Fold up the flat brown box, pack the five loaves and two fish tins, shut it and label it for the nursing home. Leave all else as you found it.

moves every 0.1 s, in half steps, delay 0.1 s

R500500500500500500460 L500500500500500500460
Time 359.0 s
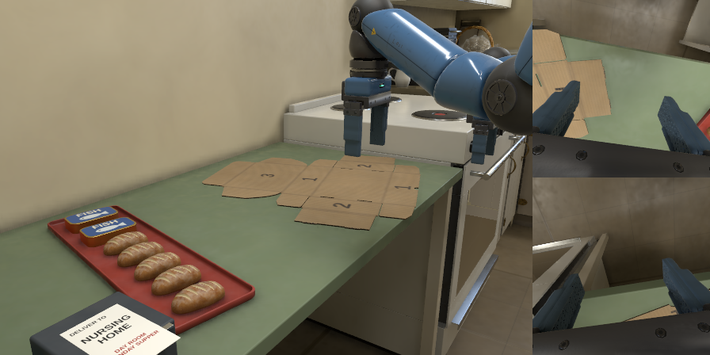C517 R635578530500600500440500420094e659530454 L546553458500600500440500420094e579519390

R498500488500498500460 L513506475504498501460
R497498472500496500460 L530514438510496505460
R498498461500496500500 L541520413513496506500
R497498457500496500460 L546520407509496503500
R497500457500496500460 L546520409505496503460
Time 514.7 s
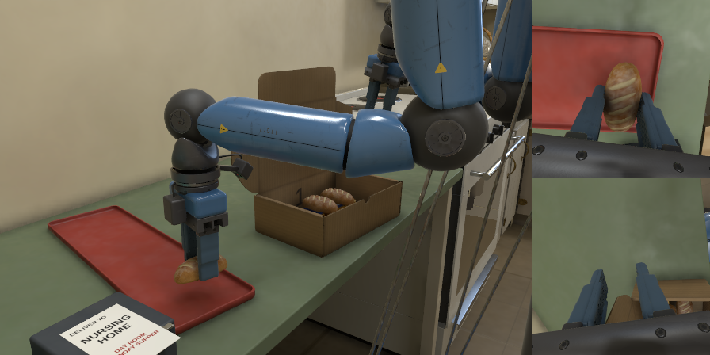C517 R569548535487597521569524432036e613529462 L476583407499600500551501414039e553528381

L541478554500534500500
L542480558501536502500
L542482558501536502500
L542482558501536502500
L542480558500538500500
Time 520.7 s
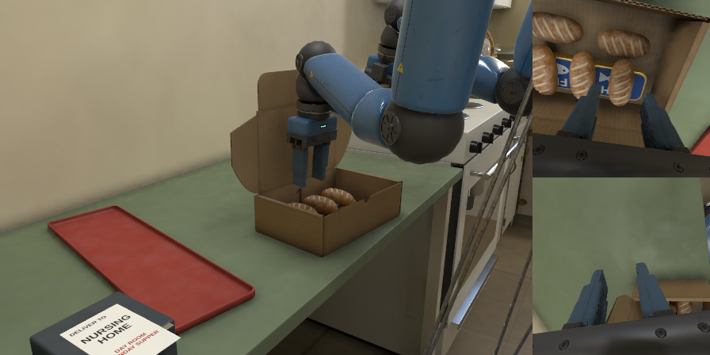C517 R569548535487597521569524432036e621527467 L521572469495600505429500430049e550528392

R466500513500498500500 L468500512500498500500 B485495496
R466498513 L470500510 B485495496
R466500513 L470498510 B485495497
R466500513 L470498510500498500500 B485495497
R468498512501498502500 L472498511 B486495497
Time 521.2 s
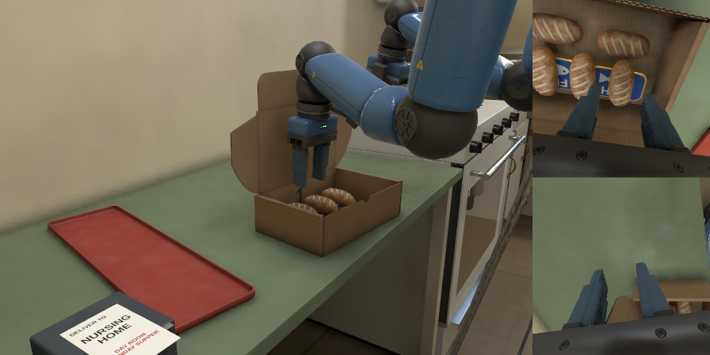C517 R569548535488597521569524431036e624525468 L521572469495600505429500429049e554527393

R470498512 L474500511 B486495497
R472500511500498500500 L473500509 B487496497
R472500511 L473500509500498500500 B487496497
R474498511 L475500508 B488496498
R475498508 L478498509 B489496498
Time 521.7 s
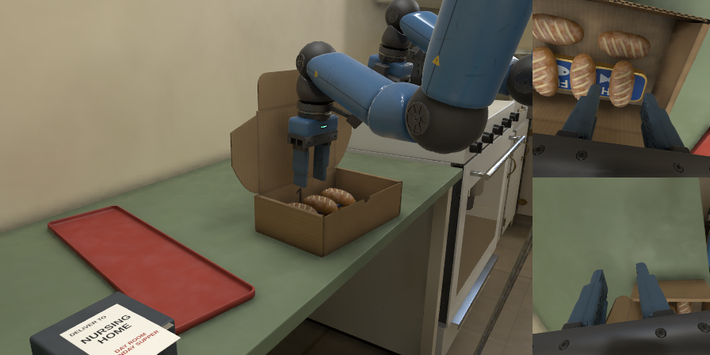C517 R569548535487597521569524432036e626522468 L521572469495600505429500429049e558526395

R479500507 L482500508 B490497498
R482500508500498500500 L483500506 B491497498
R482500508 L485498505 B493498498
R483498506 L487500504 B494498498
R487498504 L487500504500498500500 B494498499
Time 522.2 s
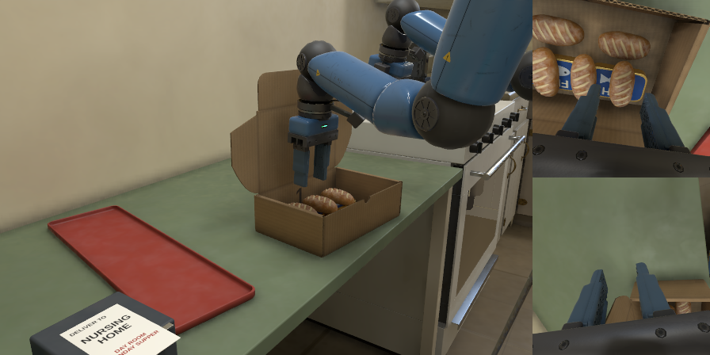C517 R569548535487597521569524432036e628521468 L521572469495600505429500430049e560525395

R490500503 L490500503 B495498499
R494500502 L494498502 B497499499
hold
L498500501
R498500501
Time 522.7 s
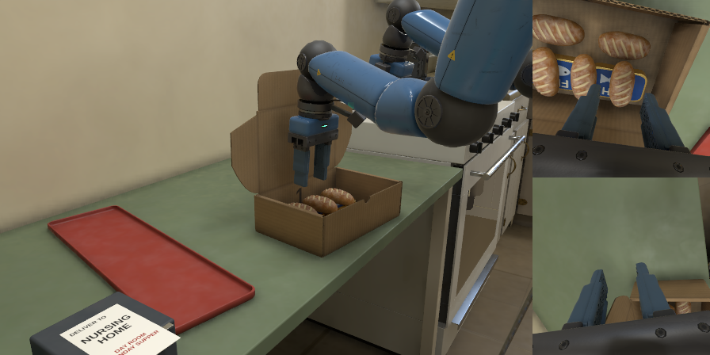C517 R570548535487597521569524432036e628520468 L521571469495600505429500430049e560524396

hold
hold
hold
R497498499497500499500 L489488487506514500489
R491498499494500496500 L479478475513528500500
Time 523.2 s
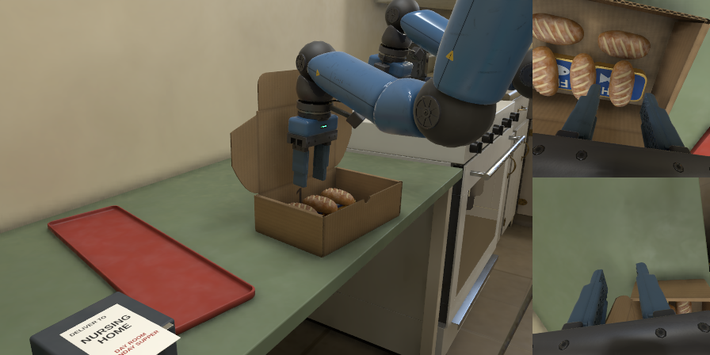C517 R569548535488597521569524431036e628520468 L521571469495600506428501431049e560524396

R487498498492500496500 L476476472515534499500
R487500498492500496500 L474476473515534499500
R489500499494500496500 L474476471515532501500
R491500499494500496500 L476476472517532501500
R489498499492500496500 L478476471515534499500
